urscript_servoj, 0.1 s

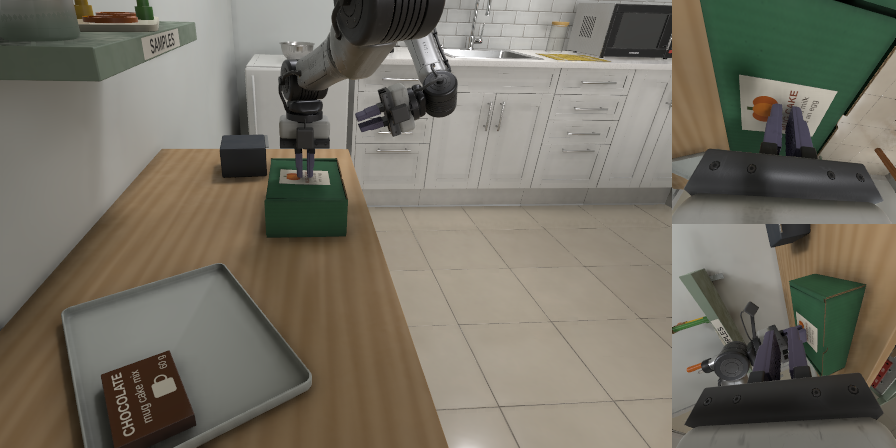R joints -5 27 -107 80 -85 -85 33, 40 -102 167, 90 28 -34, -32 -10 -94, 13. L joints -14 10 -52 87 -6 -70 -18, 134 33 95, 0 0 -100, -95 -30 0, 9. Torso joints 695. Base. Camera -95 818 402, 18 -87 -47, -98 -22 3
servoj([-0.0943, 0.4753, -1.8715, 1.4044, -1.4855, -1.4827, 0.5842]) # right
rq_move(219) # right
servoj([-0.2516, 0.1766, -0.9134, 1.5155, -0.0995, -1.2245, -0.3077]) # left
rq_move(230) # left
set_torso([0.695])
set_base([0.000, 0.000, 0.0000])

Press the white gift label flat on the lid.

servoj([-0.2794, 0.1788, -0.9248, 1.5475, -0.1242, -1.2401, -0.2919]) # left
rq_move(229) # left
set_base([0.000, 0.000, -0.0002])
